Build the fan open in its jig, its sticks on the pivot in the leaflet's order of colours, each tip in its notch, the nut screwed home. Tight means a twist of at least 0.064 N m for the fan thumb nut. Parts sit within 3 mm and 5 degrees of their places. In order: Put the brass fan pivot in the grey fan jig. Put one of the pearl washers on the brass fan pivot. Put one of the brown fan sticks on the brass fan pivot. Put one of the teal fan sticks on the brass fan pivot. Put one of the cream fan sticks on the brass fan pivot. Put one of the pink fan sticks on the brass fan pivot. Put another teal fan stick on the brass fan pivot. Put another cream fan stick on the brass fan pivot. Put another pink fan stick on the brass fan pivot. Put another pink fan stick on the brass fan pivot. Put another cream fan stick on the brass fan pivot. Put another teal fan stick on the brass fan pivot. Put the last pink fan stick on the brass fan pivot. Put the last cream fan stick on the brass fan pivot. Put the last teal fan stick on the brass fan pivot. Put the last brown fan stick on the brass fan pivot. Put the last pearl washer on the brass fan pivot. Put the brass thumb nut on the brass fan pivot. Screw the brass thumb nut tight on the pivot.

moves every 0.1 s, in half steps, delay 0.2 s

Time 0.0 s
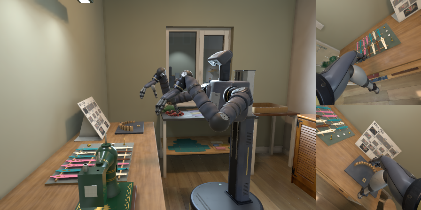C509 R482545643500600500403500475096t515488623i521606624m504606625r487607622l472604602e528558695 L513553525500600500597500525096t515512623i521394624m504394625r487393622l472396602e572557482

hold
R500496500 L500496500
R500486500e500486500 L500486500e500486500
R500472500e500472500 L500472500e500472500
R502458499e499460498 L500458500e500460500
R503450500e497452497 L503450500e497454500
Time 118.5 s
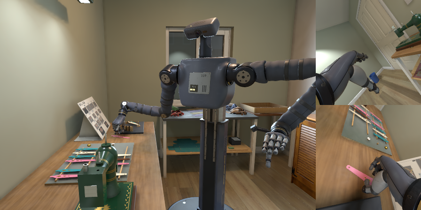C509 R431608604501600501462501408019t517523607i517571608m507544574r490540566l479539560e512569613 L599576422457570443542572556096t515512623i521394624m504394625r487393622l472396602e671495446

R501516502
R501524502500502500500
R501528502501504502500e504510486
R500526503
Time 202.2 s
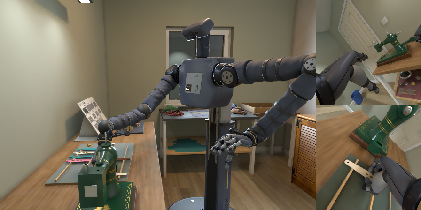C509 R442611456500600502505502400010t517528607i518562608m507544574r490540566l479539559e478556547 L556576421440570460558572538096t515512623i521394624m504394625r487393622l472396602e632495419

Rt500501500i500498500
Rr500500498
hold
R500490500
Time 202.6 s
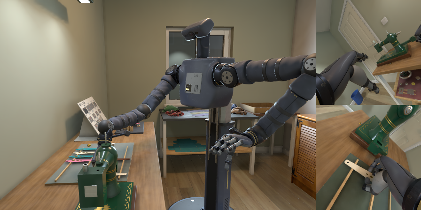C509 R442611456500600502505502400010t517528606i518563608m507544571r490541564l479540557e478556547 L555576421440570460558572539096t515512623i521394624m504394625r487393622l472396602e632495419

R500476503
R500452506
R499434514
R499436543500498500500
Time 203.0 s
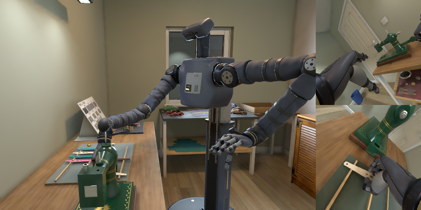C509 R442607456500600502505502400010t517528607i518562608m507544571r490540563l479540557e477556548 L555576421440570460558572539096t515512623i521394624m504394625r487393622l472396602e632495419

R499454577500496500500
R498478601
R498494609500496497500t500502499i500498499m500500499l500500499
R499502611500494497500
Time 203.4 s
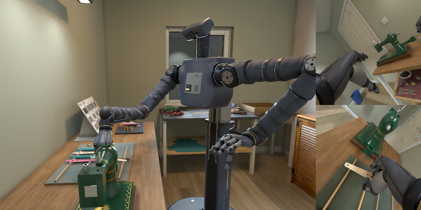C509 R442595468499600501507501400010t517528606i518562608m507543571r490540563l479540557e474558558 L556576420440570461558572539096t515512623i521394624m504394625r487393622l472396602e632495419

R499502611502494499500
R499502611502494499500
R497502612
R497502612502496499500
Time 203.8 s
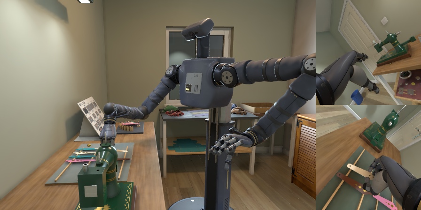C509 R442595491499600501510501401009t517529606i518562608m507543570r491540563l479540556e474564579 L555576421440570461558572539096t515512623i521394624m504394625r487393622l472396602e632495419

R497502612502494499500
R498502609502494499500
R498502609502494499500
R499500611
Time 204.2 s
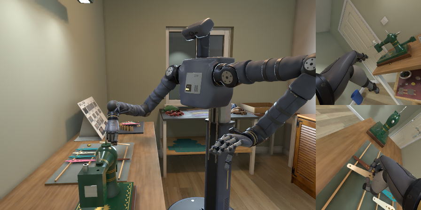C509 R441595516499600501514501401009t517529606i518562608m507543570r491540563l479540556e476564601 L555576421440570460558572538096t515512623i521394624m504394625r487393622l472396602e632495419

R499500611499496498500
R496500610500494500500
R496500610
R498500609502496499500e535462573
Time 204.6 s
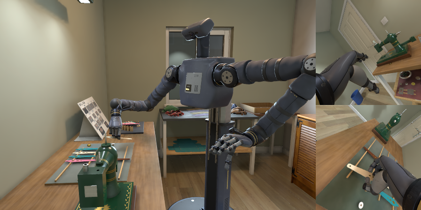C509 R441595540499600501517501401009t517529606i518562608m507543570r491540563l479540556e481558621 L555576421440570460558572538096t515512623i521394624m504394625r487393622l472396602e632495419

R499502608502494499500
R498502609
R498500609502496499500
R498500609502494499500
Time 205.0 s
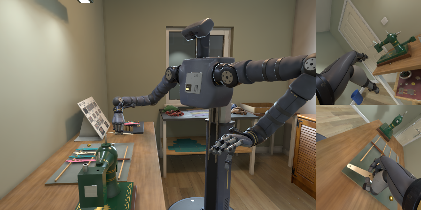C509 R441595563499600501521501402009t517529606i518562608m507543570r491540563l479540556e489550638 L555576421440570460558572538096t515512623i521394624m504394625r487393622l472396602e632495419

R498502609
R499502611502496499500
R499502611502494499500
R499502611
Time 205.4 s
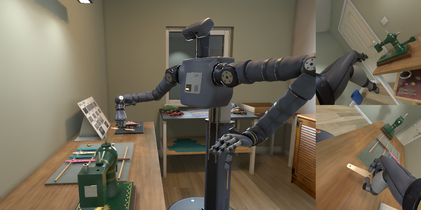C509 R440595587499600501524501403009t517529606i518562608m507543570r491540563l479540556e497541649 L555576421440570460558572538096t515512623i521394624m504394625r487393622l472396602e632495419

R498502609502496499500
R498502609502494499500
R499502611
R500502609502496499500
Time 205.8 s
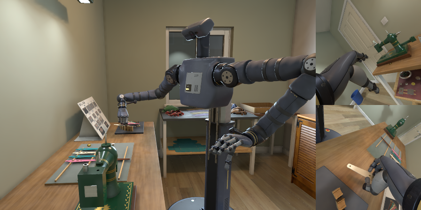C509 R440595611499600501527501404009t517529606i518562608m507543570r491540563l479540556e504539653 L556576421440570460558572538096t515512623i521394624m504394625r487393622l472396602e632495419

R500502609502496499500
R499502611502494499500
R499502608
R499502598502496499500
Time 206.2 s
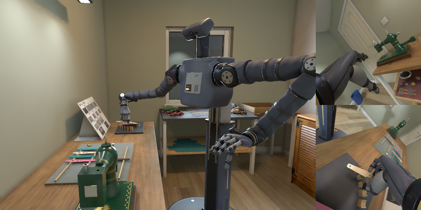C509 R440595635499600500530501405009t517529606i518562608m507543570r491540563l479540556e506536655 L556576421440570460558572538096t515512623i521394624m504394625r487393622l472396602e632495419

R500502584
R501502557503498500500
R500502534
R500502516
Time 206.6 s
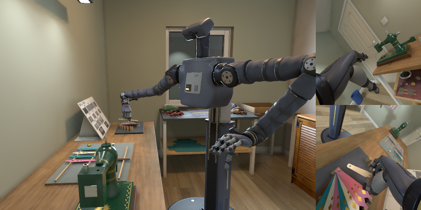C509 R439595655499600500533501406009t517529606i518562608m507543570r491540563l479540556e501532655 L555576421440570460558572538096t515512623i521394624m504394625r487393622l472396602e632495419

hold
R501500502502498499500
hold
hold
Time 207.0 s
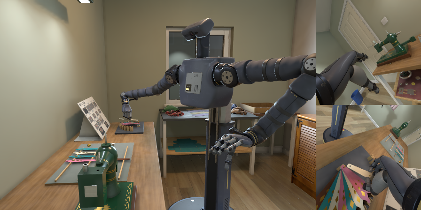C509 R439595658499600501533501406009t517529606i518562608m507543570r491540563l479540556e499531655 L555576421440570460558572538096t515512623i521394624m504394625r487393622l472396602e632495419

R500502500500502497500
R501504502500502494500
R503506503501502492500
R503508503501502489500
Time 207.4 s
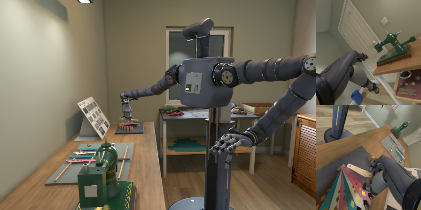C509 R439595658501600501533501406009t517529606i518562608m507543570r491540563l479540556e499531655 L556576421440570460558572538096t515512623i521394624m504394625r487393622l472396602e632495419

R503508503501502489500
R503506503501502492500
R504508505501502492500
R504508505499504490500
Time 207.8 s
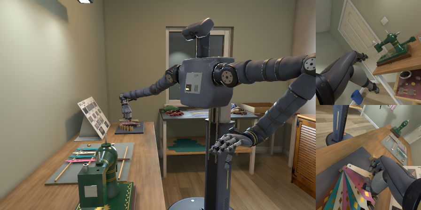C509 R440597659508600502532499405009t517529606i518562608m507543570r491540563l479540556e495531653 L555576421440570460558572538096t515512623i521394624m504394625r487393622l472396602e632495419

R503506503501504492500
R501504502502502493500
R501504502
R501506502
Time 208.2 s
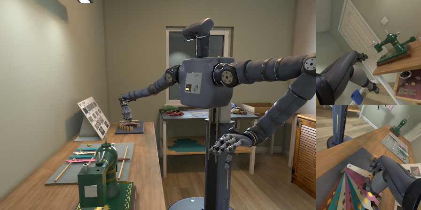C509 R441598660515599502530498405009t517529606i518562608m507543570r491540563l479540556e491531651 L555576421440570460558572538096t515512623i521394624m504394625r487393622l472396602e632495419

R500508500
R500508500
R500506500
R500506500
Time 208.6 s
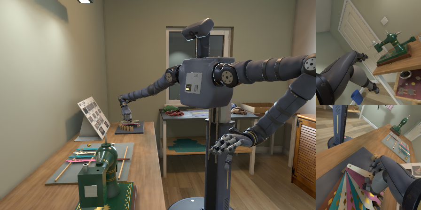C509 R441600660516599502530498405009t517529606i518562608m507543570r491540563l479540556e490531651 L556576421440570460558572538096t515512623i521394624m504394625r487393622l472396602e632495419

R500508500
R500508500
R500508500
R500508500
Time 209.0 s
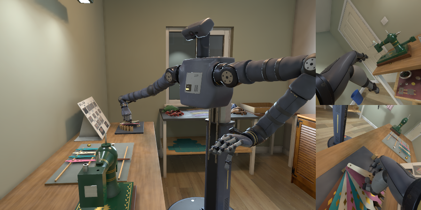C509 R441601660516599502530498405009t517529606i518562608m507543570r491540563l479540556e489532650 L555576421440570460558572538096t515512623i521394624m504394625r487393622l472396602e632495419

R500506500
R500506500
R500506500
hold
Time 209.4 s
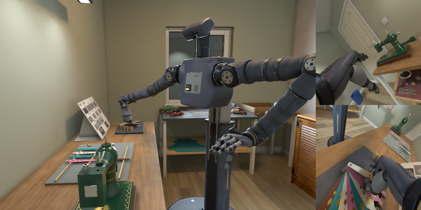C509 R441602660516599502530498405009t517529606i518562608m507543570r491540563l479540556e489533649 L556576421440570460558572538096t515512623i521394624m504394625r487393622l472396602e632495419

hold
R500500500
R500494500
R500488500e503486510
R500482500
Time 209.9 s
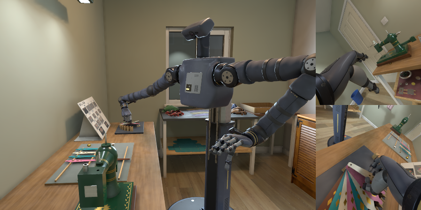C509 R441602660516599502530498405009t517529606i518562608m507543570r491540563l479540556e489533649 L556576421440570460558572539096t515512623i521394624m504394625r487393622l472396602e632495419

R500482500
R500486500
R500492500
hold
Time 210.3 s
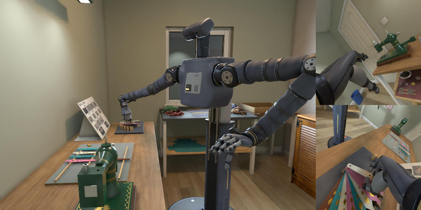C509 R441599660516599502530498405009t517529606i518562608m507543570r491540563l479540556e490530651 L556576421440570460558572539096t515512623i521394624m504394625r487393622l472396602e632495419

hold
R503500500498500501500
R503502500498498501500
R503502500497498503500
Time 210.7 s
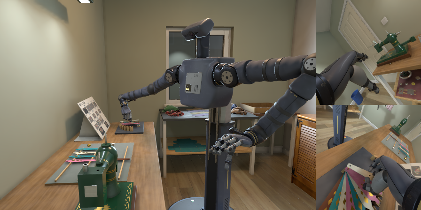C509 R441598660516599502530498405009t517529606i518562608m507543570r491540563l479540556e490530651 L555576421440570460558572538096t515512623i521394624m504394625r487393622l472396602e632495419

R503502500
R503504500
R500504500
R500506500
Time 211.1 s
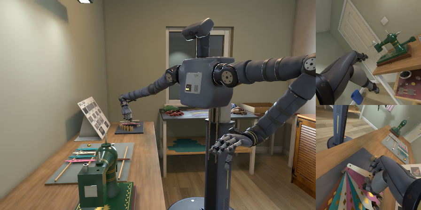C509 R442599660514599501530496405009t517529606i518562608m507543570r491540563l479540556e491530652 L555576421440570460558572538096t515512623i521394624m504394625r487393622l472396602e632495419

R500506500
R500506500
R500506500
R500506500
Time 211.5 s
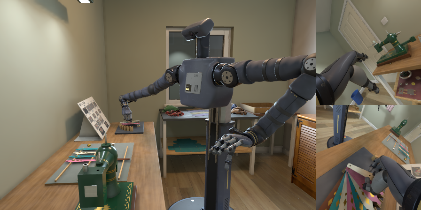C509 R442600660514599501530496405009t517529606i518562608m507543570r491540563l479540556e490531651 L555576421440570460558572538096t515512623i521394624m504394625r487393622l472396602e632495419

R500506500
hold
hold
hold
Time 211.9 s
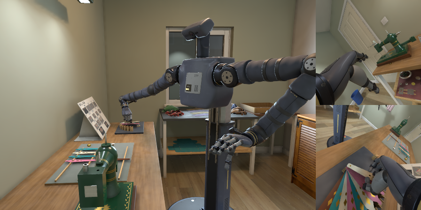C509 R442601660514599501530496405009t517529606i518562608m507543570r491540563l479540556e490531651 L555576421440570460558572538096t515512623i521394624m504394625r487393622l472396602e632495419

R500502500
R500502500501500502500
R500504500
R500506500
R500508500
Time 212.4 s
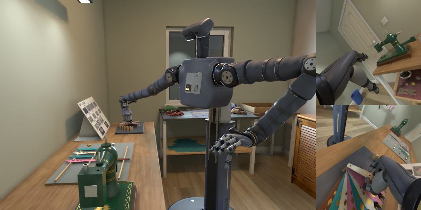C509 R442602660514599501530497405009t517529606i518562608m507543570r491540563l479540556e490532651 L555576421440570460558572538096t515512623i521394624m504394625r487393622l472396602e632495419

R500506500
hold
hold
hold
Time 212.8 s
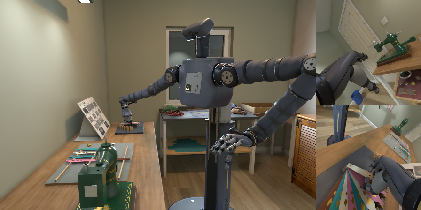C509 R442603660514599501530497405009t517529606i518562608m507543570r491540563l479540556e490532650 L555576421440570460558572538096t515512623i521394624m504394625r487393622l472396602e632495419

R502504499
R502508499
R500510500
R500508500
R500504500
hold
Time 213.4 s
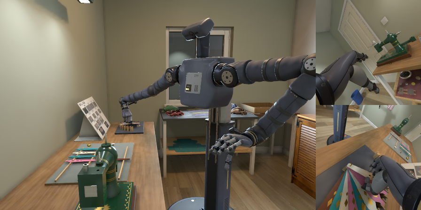C509 R442605660514599501530497405009t517529606i518562608m507543570r491540563l479540556e489533649 L555576421440570460558572538096t515512623i521394624m504394625r487393622l472396602e632495419

hold
Ri500498499
Ri500499500
Rt500498500i500502500
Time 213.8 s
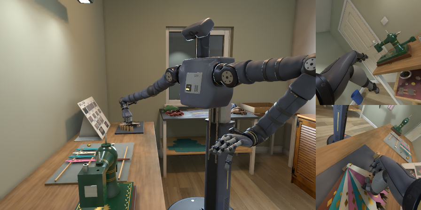C509 R442605660513599501530497405008t517529606i518562608m507543570r491540563l479540556e489533649 L556576421440570460558572538096t515512623i521394624m504394625r487393622l472396602e632495419

Rt500497500i500503500
Rt499495502i499505500
Rt499494501i499506500m500500501r500500501l500500501
Rt499494501m500500502r500500502l500500502
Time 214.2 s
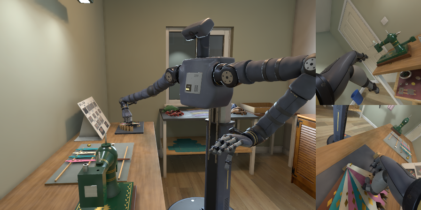C509 R442605660513599501530497405010t517528605i518564608m507543570r491540563l479540556e489533649 L556576421440570460558572538096t515512623i521394624m504394625r487393622l472396602e632495419

Rt500495500m500500503
Rt500496501r500500502
Rm499500502l500500501
R500496500
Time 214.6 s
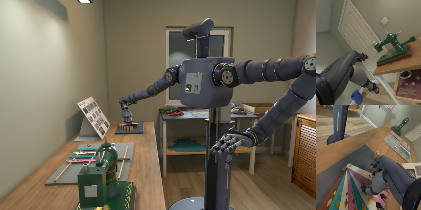C509 R442605660513599502530497405019t517523606i517570608m507543572r491540564l478540558e489533649 L556576421440570460558572539096t515512623i521394624m504394625r487393622l472396602e632495419

R500486500
R499470496t500501500
R498450488t500504500
R490452466500502500500
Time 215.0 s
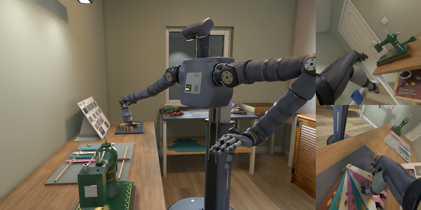C509 R442604660513599502530497405021t517520607i517570608m506543574r491540566l478540559e490533650 L555576421440570460558572538096t515512623i521394624m504394625r487393622l472396602e632495419

R479474431498504501500
R471494407500506503500
R469500401500506503500e505514496
R469500401498506504500e496512493
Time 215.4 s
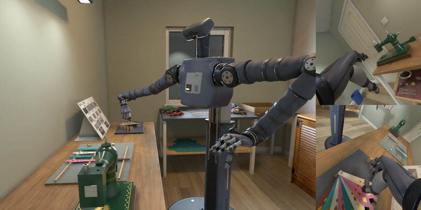C509 R439595652513599501529497404018t517524607i517570608m506543574r491540566l478540559e494530653 L556576421440569460558572538096t515512623i521394624m504394625r487393622l472396602e632495419

R469500401498506504500
R470500399498506504500
R469500398498506504500
R468502399498506504500
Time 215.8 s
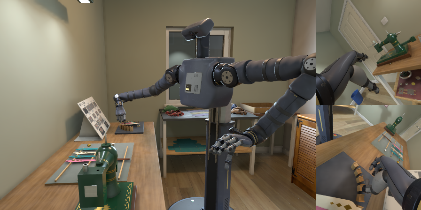C509 R433595630511599501525498403017t517524607i517570608m506543574r491540566l478540559e493533652 L555576421440570460558572538096t515512623i521394624m504394625r487393622l472396602e632495419

R468502399500508503500
R469500401501508504500
R469500401500506506500
R470500399498506504500
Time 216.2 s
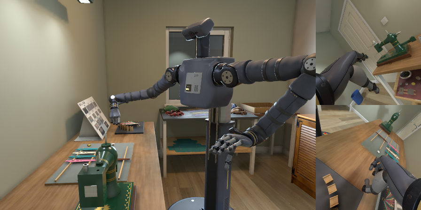C509 R426596609509600501521499402017t517524607i517570608m506543574r491540566l478540559e488538646 L555576421440570460558572538096t515512623i521394624m504394625r487393622l472396602e632495419

R468500399498506504500
R469502401500506506500
R469500401501506504500
R470500399500506503500
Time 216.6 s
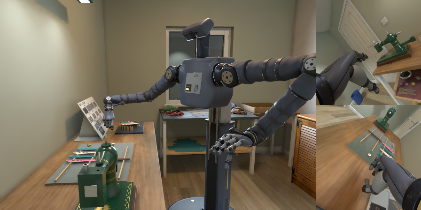C509 R419596587506600501516500401017t517524607i517570608m506543574r491540566l478540559e481543637 L555576421440570460558572538096t515512623i521394624m504394625r487393622l472396602e632495419

R469500401498506504500
R470500402500506506500
R470500402501506504500
R470500399501506504500
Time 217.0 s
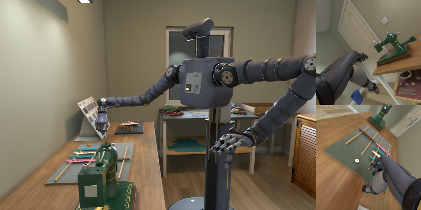C509 R412596565504600501512500401017t517524607i517570608m506543574r491540566l478540559e473549624 L555576421440570460558572539096t515512623i521394624m504394625r487393622l472396602e632495419

R470500399501506504500
R475510414500506503500
R480528436498504504500
R488536461
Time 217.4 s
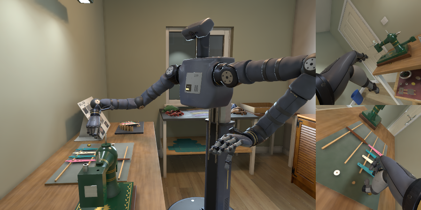C509 R406596546502600502508502400017t517524607i517570608m506543574r491540566l478540559e466551607 L555576421440570460558572538096t515512623i521394624m504394625r487393622l472396602e632495419

R496532483500502503500
R499520496
R501510502500500500500
hold
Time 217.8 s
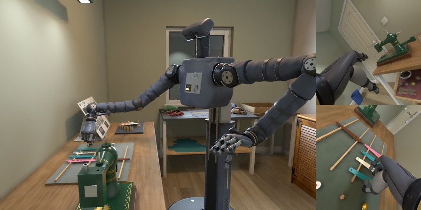C509 R402602533500600501505501400017t517524607i517570608m506543574r491540566l478540559e465553597 L555576421440570460558572539096t515512623i521394624m504394625r487393622l472396602e632495419

hold
R500506500
R500514500
R500524500
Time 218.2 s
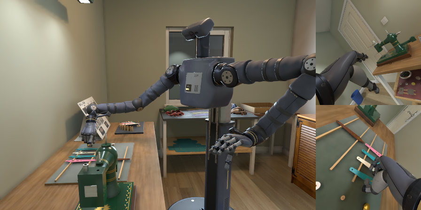C509 R402604533500600501505501400017t517524607i517570608m506543574r491540566l478540559e465553597 L555576421440570460558572539096t515512623i521394624m504394625r487393622l472396602e632495419

R500528500
R501526502
R500520500
hold
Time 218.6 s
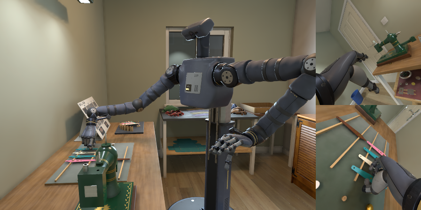C509 R402609533500600501505501400017t517524607i517570608m506543574r491540566l478540559e465554596 L555576421440570460558572539096t515512623i521394624m504394625r487393622l472396602e632495419

R500502500
hold
hold
Rt501502500i501495500
Rt501503500
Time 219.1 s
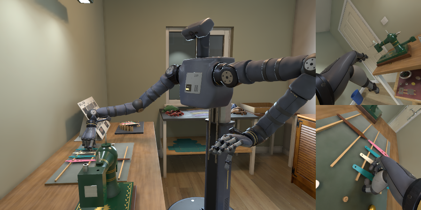C509 R403611533500600501505501400017t517524607i517570608m506543574r491540566l478540559e466554595 L555576421440570460558572538096t515512623i521394624m504394625r487393622l472396602e632495419

Ri501494500
Rt500503500i500494500
Rt500503500i500494500
Rt500503500i501494500
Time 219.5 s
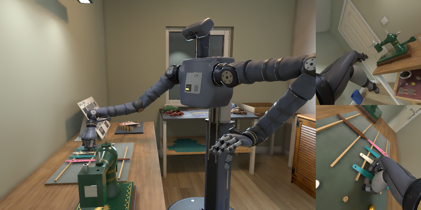C509 R402611534500600501505501400012t518527607i518564608m506543574r491540566l478540559e466554595 L555576421440570460558572538096t515512623i521394624m504394625r487393622l472396602e632495419

Rt500503499i501494499
Rt500500499i500498498m500500499
Rm500500498r499500499l501500499
Rm500500497r499500498l501500498
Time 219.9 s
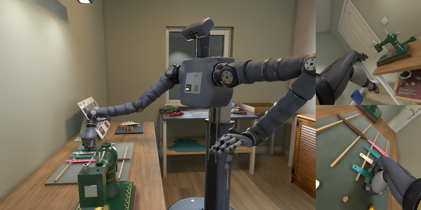C509 R402611533500600501505501400007t517529607i518559609m506543574r491540566l478540559e466554595 L556576421440570460558572538096t515512623i521394624m504394625r487393622l472396602e632495419

hold
hold
R500498500r500501499l500500499
R500490500
R500476500
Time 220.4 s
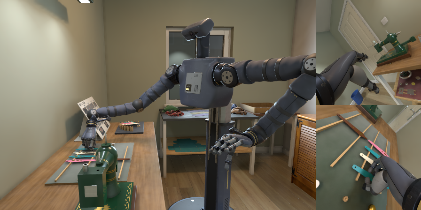C509 R402611534500600501505501400008t517529606i518560607m506543571r490540564l479540557e466554595 L555576421440570460558572539096t515512623i521394624m504394625r487393622l472396602e632495419

R500456503
R505438509
R519438531500496500500
R533450558500494500500
